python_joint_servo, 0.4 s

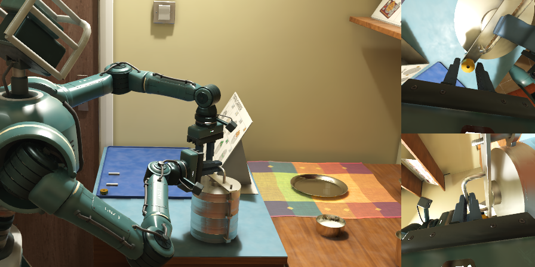R joints 50 5 -73 96 -26 -58 -17, 550 132 214, 91 40 -7, -7 -2 -100, 7. L joints 100 38 -100 82 98 -87 165, 536 214 194, 0 0 -100, -85 -53 0, 33. Torso joints 375. Base. Camera 91 -1306 797, 26 92 -31, 97 -26 5
right.servo_j([0.873, 0.093, -1.279, 1.668, -0.454, -1.011, -0.303])
right.gripper.move(0.007)
left.servo_j([1.751, 0.660, -1.750, 1.428, 1.719, -1.525, 2.880])
left.gripper.move(0.033)
torso.move(0.375)
base.move(0.000, 0.000, 0.000)

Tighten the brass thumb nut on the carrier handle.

right.servo_j([0.872, 0.093, -1.281, 1.666, -0.449, -1.012, -0.305])
right.gripper.move(0.000)
left.servo_j([1.751, 0.661, -1.748, 1.428, 1.717, -1.525, 2.893])
left.gripper.move(0.000)
